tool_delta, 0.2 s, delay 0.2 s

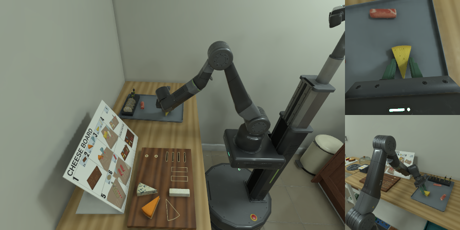R -21 751 970, 7 86 50, 99 0 -15, 32. Base. Camera 782, 1 63 77, 100 -2 0

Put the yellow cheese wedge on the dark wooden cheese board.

R481506443516500472496
